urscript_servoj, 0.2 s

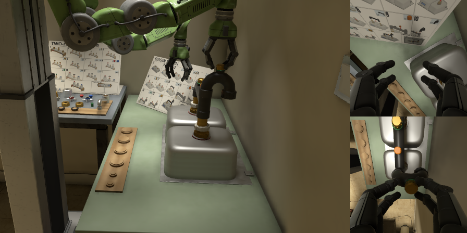R joints -21 19 73 23 115 154 134, 562 -9 405, 0 0 -100, 100 3 0, 29, tips 18 -24 146, 18 21 146, -18 21 146, -18 -26 147. L joints 30 -12 59 63 124 143 -120, 438 405 243, 0 0 -100, 83 -56 0, 58, tips 19 37 146, 18 -37 146, -18 -37 147, -18 37 147. Torso joints 790. Base. Camera 382 -1053 637, 3 92 -38, 100 -1 5
servoj([-0.3710, 0.3379, 1.2699, 0.4042, 2.0058, 2.6860, 2.3413]) # right
rq_move(195) # right
set_thumb([0.018, -0.024, 0.146]) # right
set_index([0.018, 0.021, 0.146]) # right
set_middle([-0.018, 0.021, 0.146]) # right
set_ring([-0.018, -0.026, 0.147]) # right
servoj([0.5251, -0.2121, 1.0320, 1.1077, 2.1668, 2.4898, -2.0933]) # left
rq_move(137) # left
set_thumb([0.019, 0.037, 0.146]) # left
set_index([0.018, -0.037, 0.146]) # left
set_middle([-0.018, -0.037, 0.147]) # left
set_ring([-0.018, 0.037, 0.147]) # left
set_torso([0.790])
set_base([0.000, 0.000, 0.0000])

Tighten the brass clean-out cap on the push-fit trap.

servoj([-0.3706, 0.3378, 1.2967, 0.3601, 2.0428, 2.6424, 2.2134]) # right
rq_move(230) # right
set_thumb([0.018, -0.016, 0.144]) # right
set_index([0.018, 0.011, 0.143]) # right
set_middle([-0.018, 0.009, 0.143]) # right
set_ring([-0.018, -0.008, 0.142]) # right
servoj([0.5241, -0.2085, 1.0225, 1.1144, 2.1652, 2.4915, -2.0938]) # left
rq_move(138) # left
set_middle([-0.018, -0.038, 0.147]) # left
set_torso([0.791])
set_base([0.000, 0.000, -0.0002])
